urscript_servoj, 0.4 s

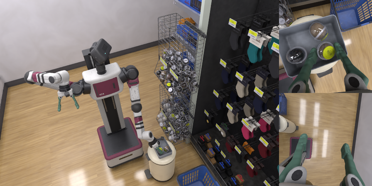R joints 45 127 134 -57 88 54, 252 -281 1056, 41 -16 -90, -15 -98 10, 100. L joints 19 -4 28 -43 -41 -53, 424 274 437, 26 37 -89, 97 -8 25, 48. Torso joints 606. Camera 1276 -99 1990, -70 21 -69, 36 93 -9
servoj([0.7798, 2.2097, 2.3369, -0.9948, 1.5310, 0.9352]) # right
rq_move(0) # right
servoj([0.3315, -0.0733, 0.4921, -0.7497, -0.7185, -0.9333]) # left
rq_move(132) # left
set_torso([0.606])

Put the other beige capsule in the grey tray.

servoj([0.7796, 2.2183, 2.3282, -0.9889, 1.5308, 0.9255]) # right
servoj([0.3209, -0.0759, 0.5254, -0.7388, -0.7360, -0.9554]) # left
rq_move(143) # left
set_torso([0.596])
